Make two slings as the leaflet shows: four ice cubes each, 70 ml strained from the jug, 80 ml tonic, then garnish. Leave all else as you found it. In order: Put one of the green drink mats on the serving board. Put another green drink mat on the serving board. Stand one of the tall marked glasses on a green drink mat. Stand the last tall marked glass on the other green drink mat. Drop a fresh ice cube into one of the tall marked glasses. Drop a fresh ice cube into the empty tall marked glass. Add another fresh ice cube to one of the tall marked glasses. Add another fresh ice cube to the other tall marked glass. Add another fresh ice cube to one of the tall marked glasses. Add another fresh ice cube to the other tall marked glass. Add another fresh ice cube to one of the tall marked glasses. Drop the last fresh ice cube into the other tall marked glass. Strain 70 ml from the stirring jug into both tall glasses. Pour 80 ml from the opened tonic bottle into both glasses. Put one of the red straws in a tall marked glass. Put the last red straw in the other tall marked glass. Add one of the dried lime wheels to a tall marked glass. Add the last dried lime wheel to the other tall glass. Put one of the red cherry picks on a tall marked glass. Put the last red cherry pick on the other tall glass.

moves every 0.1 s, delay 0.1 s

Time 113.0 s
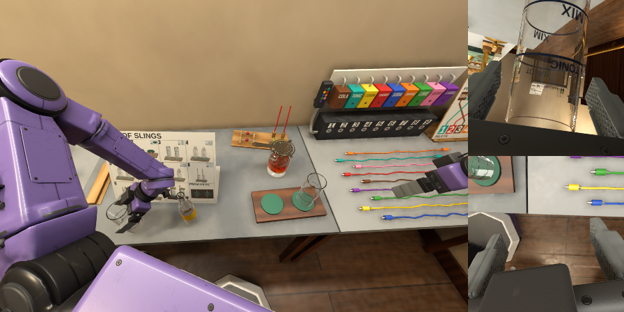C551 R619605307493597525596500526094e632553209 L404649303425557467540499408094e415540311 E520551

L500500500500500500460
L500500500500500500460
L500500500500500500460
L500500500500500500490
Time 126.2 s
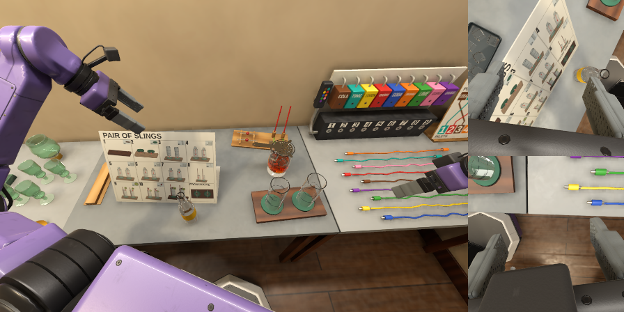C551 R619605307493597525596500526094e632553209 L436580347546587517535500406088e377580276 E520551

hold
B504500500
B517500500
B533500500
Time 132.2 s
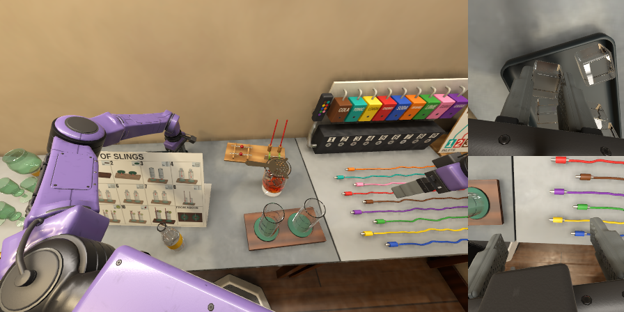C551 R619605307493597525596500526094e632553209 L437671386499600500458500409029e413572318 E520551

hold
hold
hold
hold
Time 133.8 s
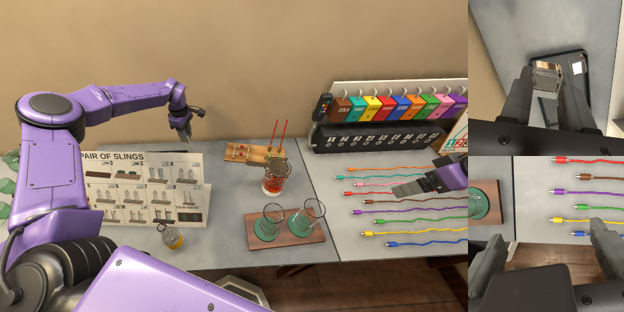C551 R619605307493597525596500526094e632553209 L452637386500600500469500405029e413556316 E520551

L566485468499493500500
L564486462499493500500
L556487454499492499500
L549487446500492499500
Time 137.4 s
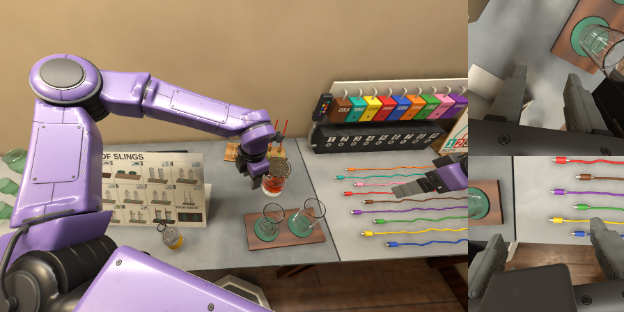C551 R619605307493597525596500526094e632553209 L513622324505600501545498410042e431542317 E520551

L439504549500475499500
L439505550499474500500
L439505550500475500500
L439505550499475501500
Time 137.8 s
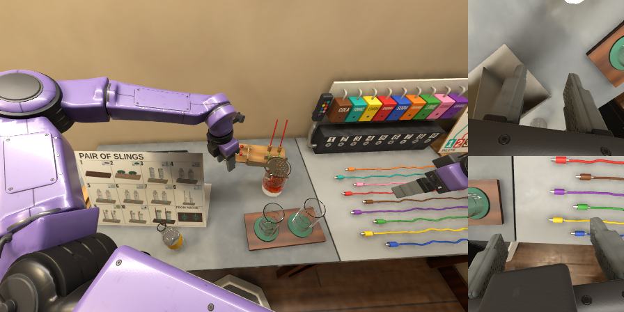C551 R619605307493597525596500526094e632553209 L493623341507600501569496428042e413546313 E520551

L439505550499475501500
L439505550499474501500
L440508548500474501500
L443517541499474502500
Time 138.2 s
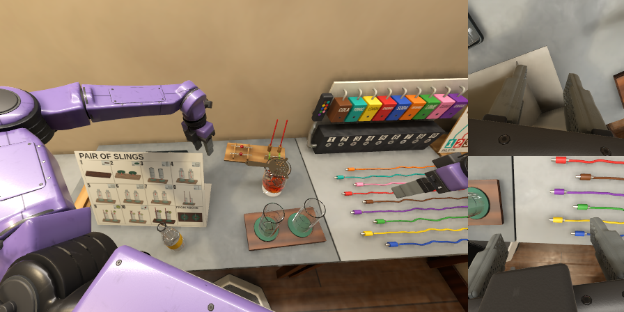C551 R619605307493597525596500526094e632553209 L469625360507600502589495455042e402551307 E520551

L447528533499475503500
L452541523499475503500
L456553515499475503500
L460559508499476503500
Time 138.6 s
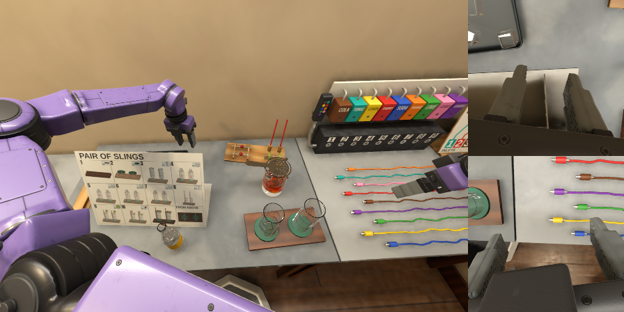C551 R619605307493597525596500526094e632553209 L453633370504600501598496480042e400555307 E520551

L464560504499477503500
L472549502499482502500
L481534501500487502500
L490518501500493501500
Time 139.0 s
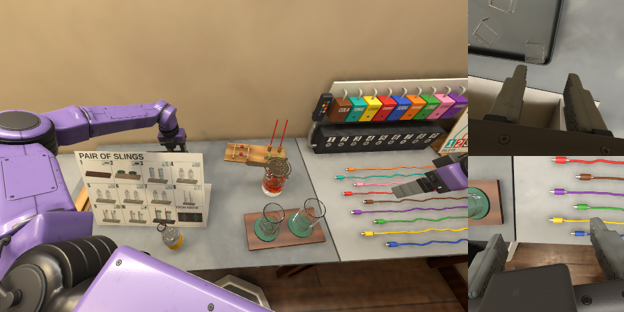C551 R619605307493597525596500526094e632553209 L441652372501600500600499507042e400562308 E520551

hold
L499502500
hold
hold
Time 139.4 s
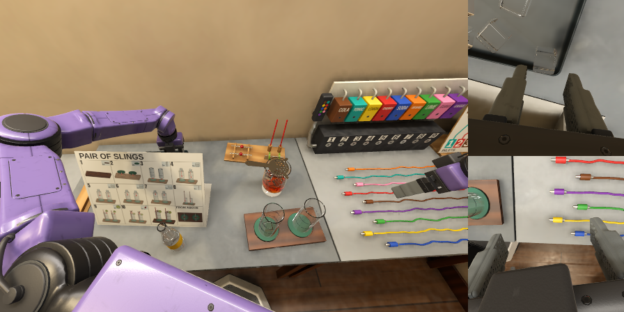C551 R619605307493597525596500526094e632553209 L438657373500600500599500513042e400563309 E520551

L500505500
L500510500
L500519500500499500500
L500526500
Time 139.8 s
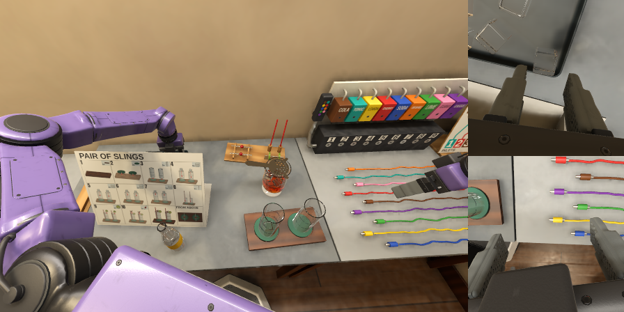C551 R619605307493597525596500526094e632553209 L438658373500600500599500513042e400564309 E520551

L500530500
L500528500501499500500
L500520500
L500512500
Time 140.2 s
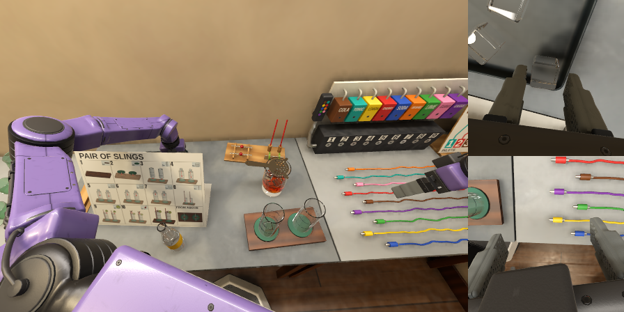C551 R619605307493597525596500526094e632553209 L438668373500600500599500514042e403567311 E520551

L500505500500500500500
hold
hold
L500500500500500500460
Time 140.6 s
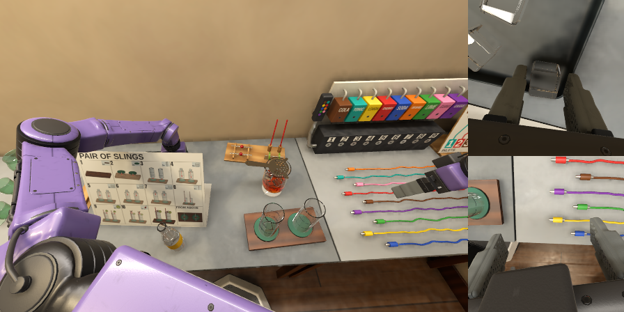C551 R619605307493597525596500526094e632553209 L438671373500600500599500515042e404569312 E520551

L500500500500500500460
L500500500500500500460
L500500500500500500490
L500500500500500500490
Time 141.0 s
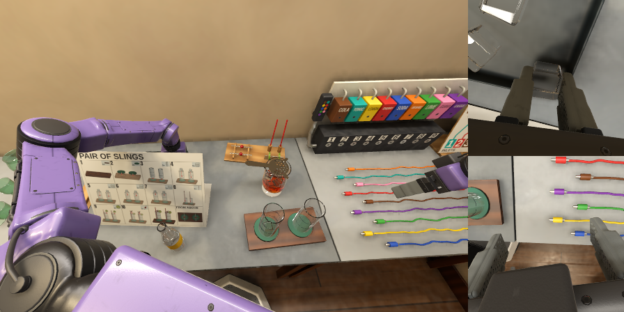C551 R619605307493597525596500526094e632553209 L438671373500600500599500515029e404569312 E520551

L500500500500500500490
hold
hold
hold
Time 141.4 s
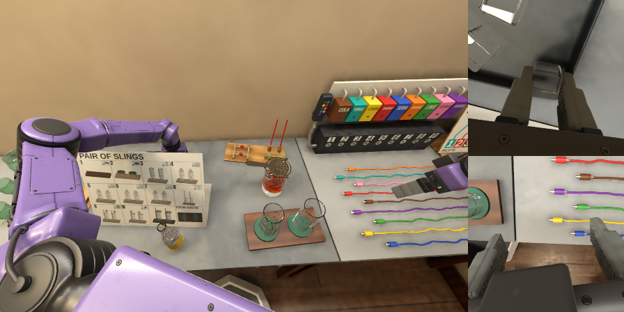C551 R619605307493597525596500526094e632553209 L438671373500600500599500515029e404569312 E520551

hold
L500495500
L501489500
L503477500
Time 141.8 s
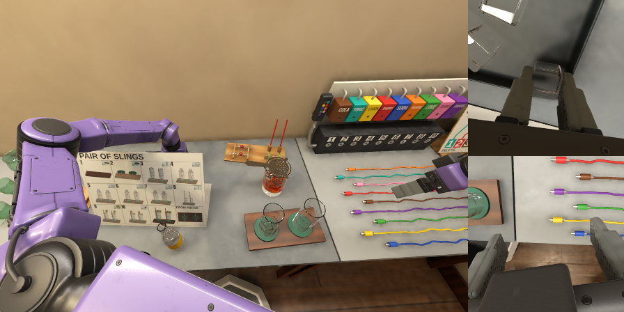C551 R619605307493597525596500526094e632553209 L438670373500600500599500515029e403568312 E520551

L508466500
L520454500
L533447499
L544442499
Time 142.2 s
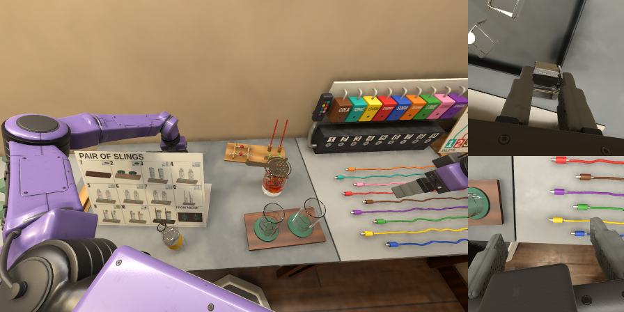C551 R619605307493597525596500526094e632553209 L441660373500600500599500515029e402564310 E520551

L550439499
L552438500
L553439498
L554445493500504500500
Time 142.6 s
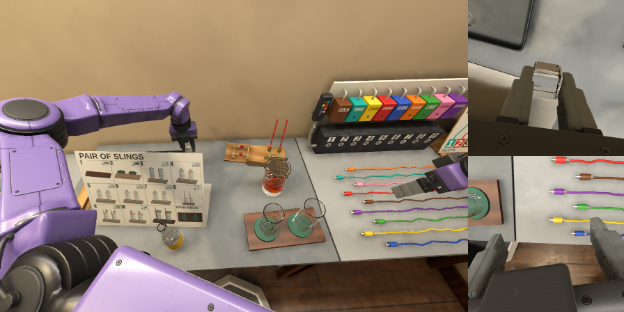C551 R619605307493597525596500526094e632553209 L456640373500600500599500515029e406556312 E520551

L556453486500510500500
L558466476500518500500
L561478467499524500500
L562489459499530500500
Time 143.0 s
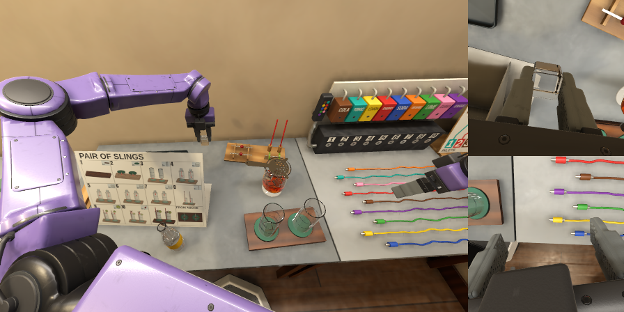C551 R619605307493597525596500526094e632553209 L476623369500600501600500505029e415548314 E520551

L564495454500534500500
L564498451500536500500
L564499450500536500500
L564499450499536499500
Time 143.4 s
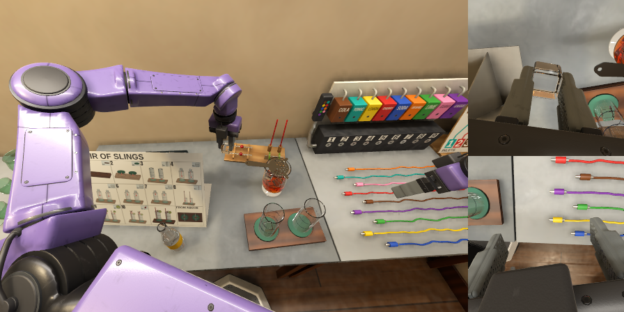C551 R619605307493597525596500526094e632553209 L497620354499600501595501468029e426544317 E520551

L565499451499536499500
L565499451499536499500
L565499451499536499500
L565499450500536499500
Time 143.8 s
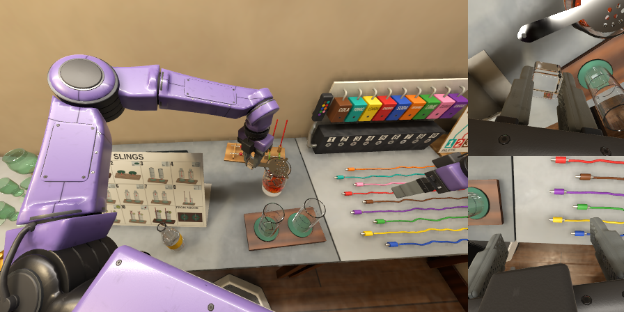C551 R619605307493597525596500526094e632553209 L522620335499600500569501427029e446542319 E520551

L565499451500536499500
L565501451500535499500
L564503453499532499500
L562508456500526499500
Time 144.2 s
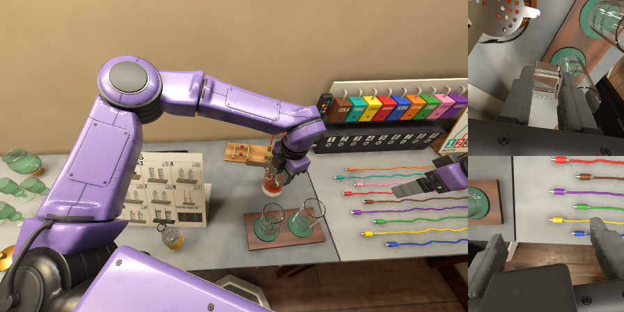C551 R619605307493597525596500526094e632553209 L542620321499600500537501407029e461542318 E520551

L557515461500519499500
L544522472500511499500
L529527483
L515526493
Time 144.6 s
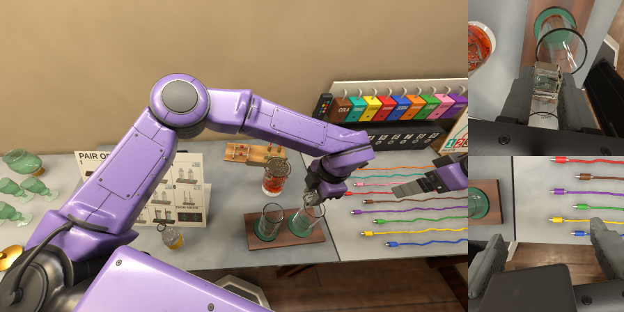C551 R619605307493597525596500526094e632553210 L562625306499600500512500401029e483549311 E520551

L505521498500500499513
L501513501
hold
hold
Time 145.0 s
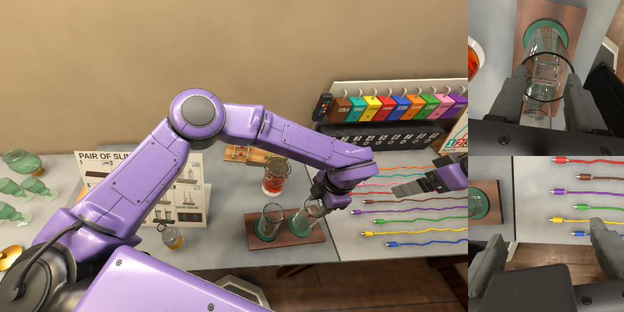C551 R619605307493597525596500526094e632553209 L565632305499600500511500401042e485552311 E520551

hold
hold
hold
L500494500
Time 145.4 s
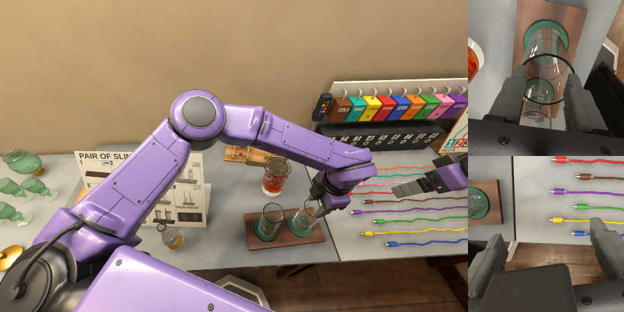C551 R619605307493597525596500526094e632553209 L565632305500600500511500401042e485552311 E520551

L499487502500499500500
L496478510500494500500
L489474522500488500500
L477477537500479500500
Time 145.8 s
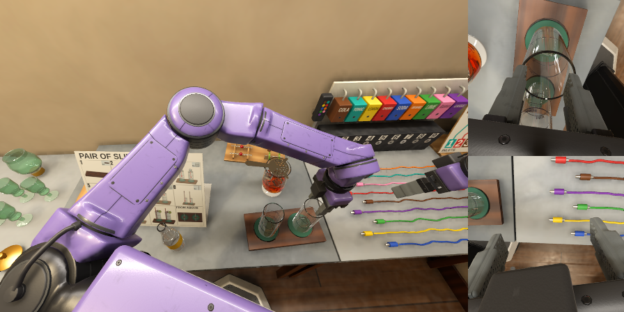C551 R619605307493597525596500526094e632553209 L565629306500600500513500401042e484551311 E520551

L464484548500471500500
L450493552500465500500
L440499550500462500500
L433503545500462500500
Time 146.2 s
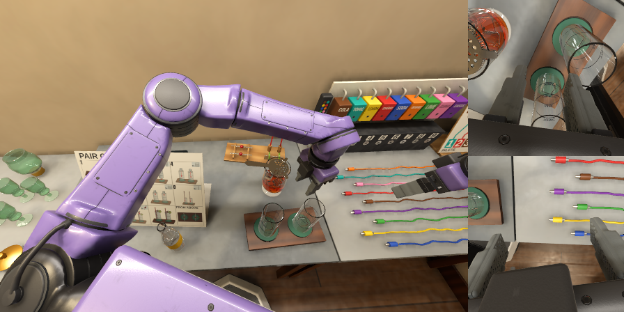C551 R619605307493597525596500526094e632553209 L554622320500600500542500409042e473547316 E520551

L430504542500462500500
L428505541500462501500e438496507
L428506540500462501500e440497502
L428507540500462501500e443500499
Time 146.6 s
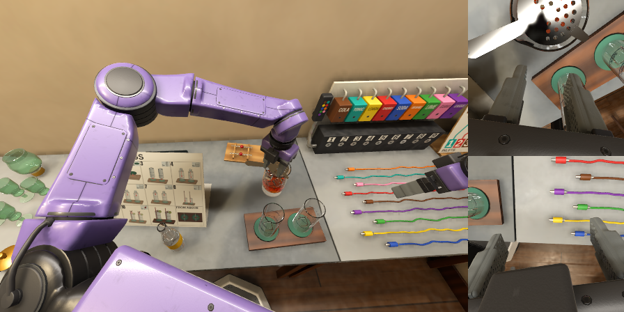C551 R619605307493597525596500526094e632553209 L531623336501600500578500437042e451545321 E520551

L428507540500462501500e444503496
L428507541500462501500e447504493
L428506541500462501500
L428506541500462500500
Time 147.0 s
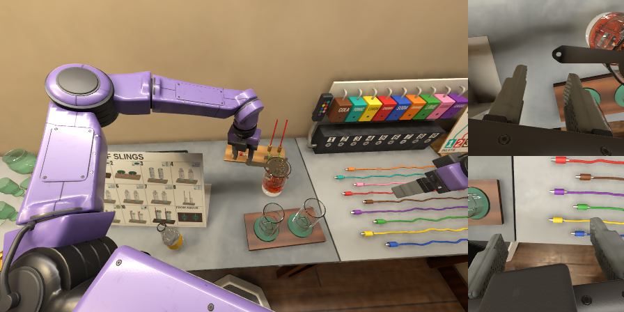C551 R619605307493597525596500526094e632553209 L507626349501600500597499477042e432546320 E520551

L428506541500461500500
L427507541500461501500
L427507541500462501500
L428507541500462501500
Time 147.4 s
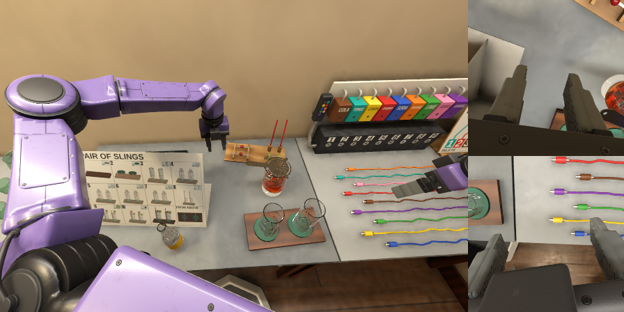C551 R619605307493597525596500526094e632553209 L482628363501600500597499523042e416549316 E520551

L429509540500462501500
L431515537500462501500
L433524532500462501500
L436535526500462501500
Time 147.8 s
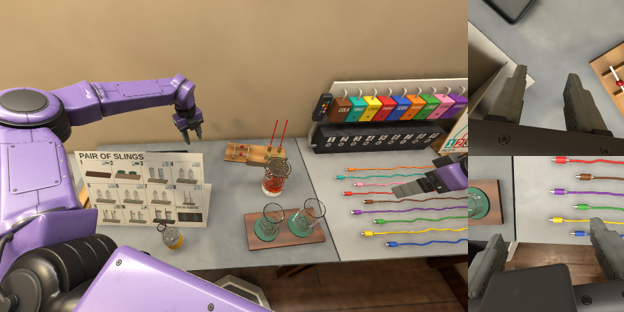C551 R619605307493597525596500526094e632553209 L458631377501600500577499563042e408553313 E520551

L439545522500462501500
L443551518501463501500
L447551515501465501500
L458542511501472500500
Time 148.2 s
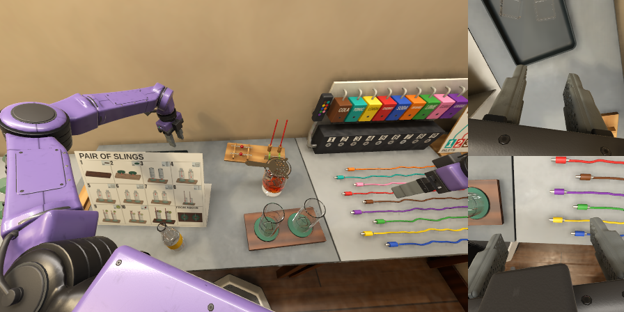C551 R619605307493597525596500526094e632553209 L437645385500600499542501591042e405561313 E520551

L471530507501481500500
L485516504501490500500
L494507502
hold
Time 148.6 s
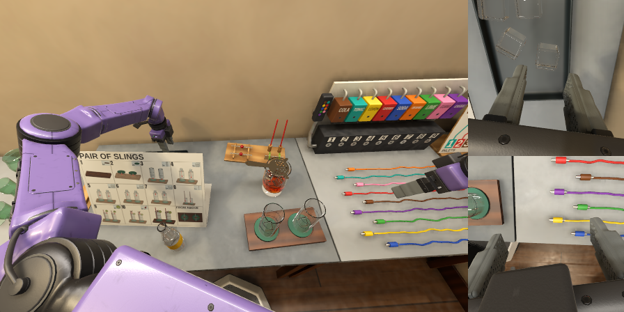C551 R619605307493597525596500526094e632553209 L424657387501600500516500599042e406567313 E520551

hold
hold
L500504500
L500510501500499500500
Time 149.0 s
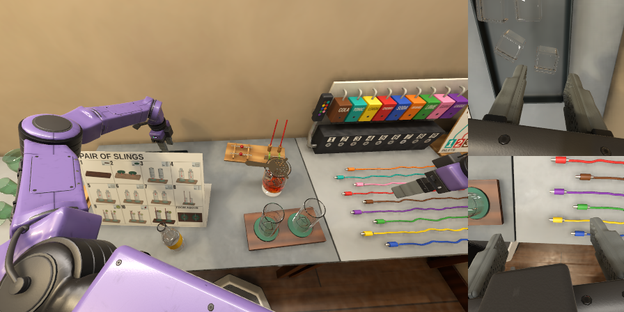C551 R619605307493597525596500526094e632553209 L424657388500600500515500599042e405567313 E520551

L500520501
L500527502500498501500
L500529501
L500527502
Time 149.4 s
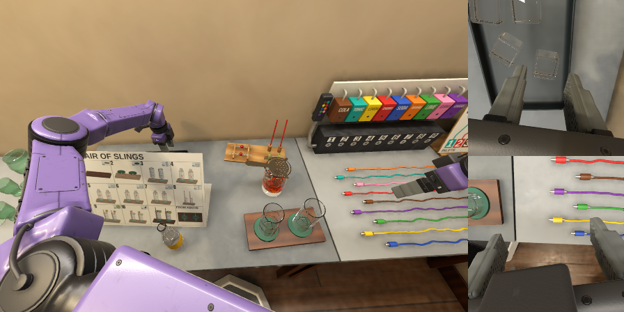C551 R619605307493597525596500526094e632553209 L424664388500600500514500599042e409572316 E520551

L499520501
L500512500
L500505500
hold
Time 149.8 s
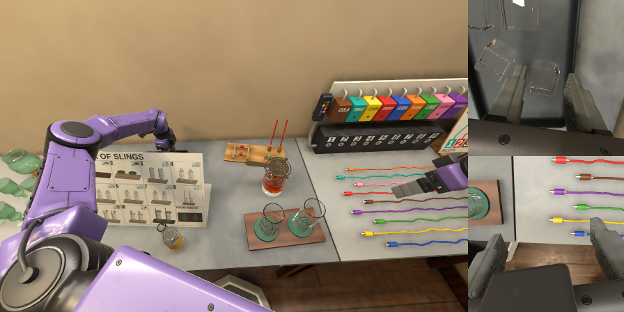C551 R619605307493597525596500526094e632553209 L424670388499600500513500599042e411575316 E520551

hold
L500500500500500500460
L500500500500500500460
L500500500500500500471
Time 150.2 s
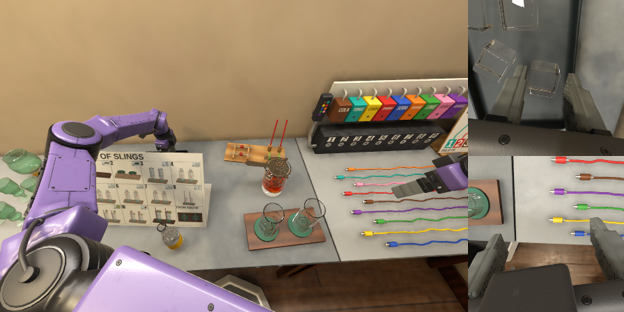C551 R619605307493597525596500526094e632553209 L424671389499600500513500599029e411575316 E520551

hold
hold
hold
L500495500
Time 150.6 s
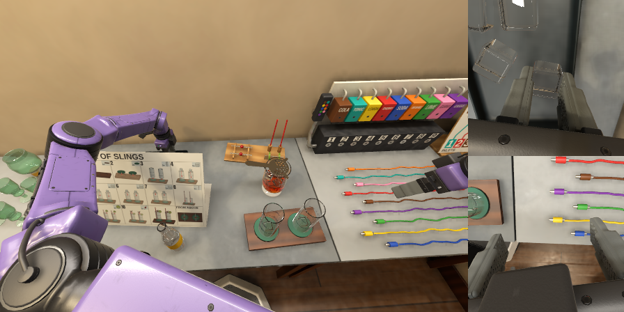C551 R619605307493597525596500526094e632553209 L424671389499600500513500599029e411575317 E520551

L500489499
L502477498500502500500
L507466496500506500500
L518453493500515500500
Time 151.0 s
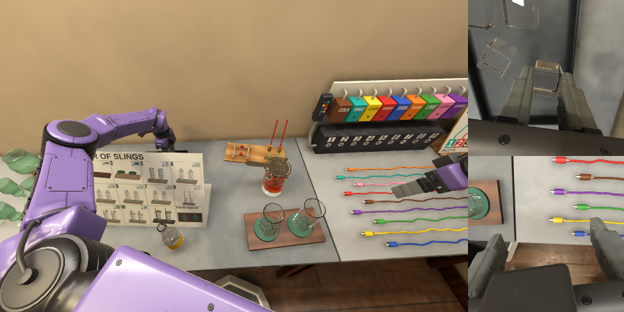C551 R619605307493597525596500526094e632553209 L425666388499600500514500599029e408571315 E520551

L529445489499525500500
L539439485499533500500
L544437483499538500500
L547436482499540500500
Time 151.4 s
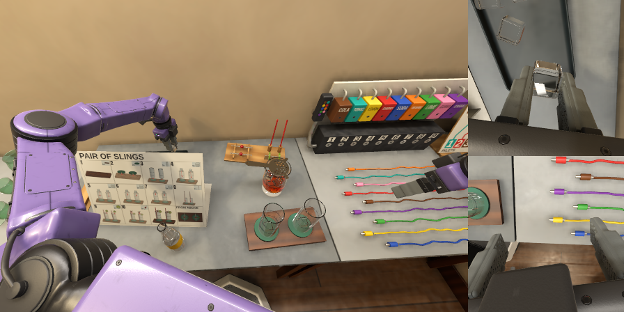C551 R619605307493597525596500526094e632553209 L433650385500600501537499593029e405563313 E520551

L547437480499541500500
L549443476499541500500
L551451471499540500500
L555464464499540500500
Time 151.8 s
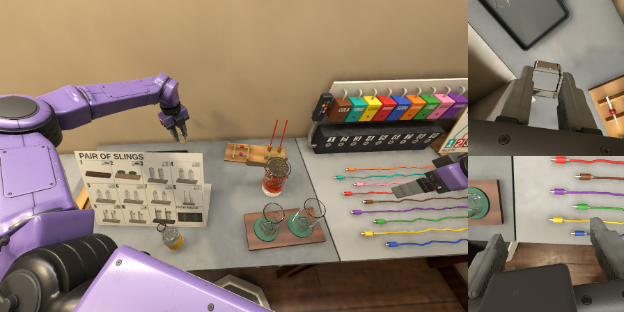C551 R619605307493597525596500526094e632553209 L448629379500600501576500566029e404553310 E520551

L558475457499540500500
L560484451500541500500
L561489448500541500500
L562492447499541500500
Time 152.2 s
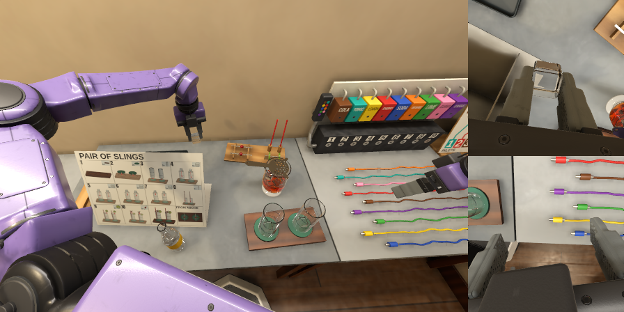C551 R619605307493597525596500526094e632553209 L468619366500600501597500524029e407547310 E520551

L562492446499540500500
L563493446499540499500
L563493446499540499500
L563493446499541499500
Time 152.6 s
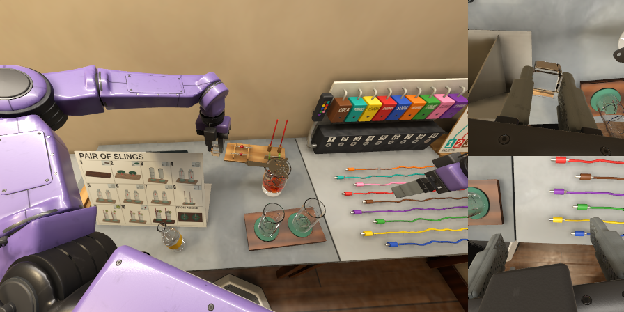C551 R619605307493597525596500526094e632553209 L489616348499600501597501477029e415542312 E520551

L562493445499541499500
L562493445499541499500
L561495445499541500500
L558500445499540500500
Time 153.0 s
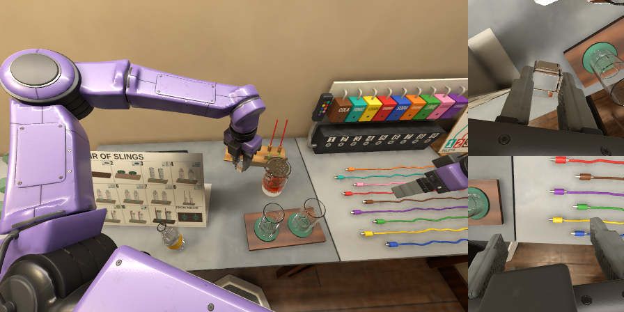C551 R619605307493597525596500526094e632553209 L510613330500600501575501434029e430538315 E520551

L552508446499540499500
L541521447499538499500
L529532452499536499500
L517540463499527499500
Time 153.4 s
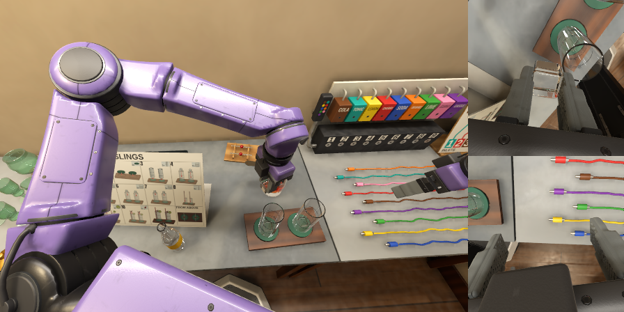C551 R619605307493597525596500526094e632553210 L528615312499600500538501407029e447537317 E520551

L509540475499518499500
L504533486500510499500
L501525493500505499513
L500514498
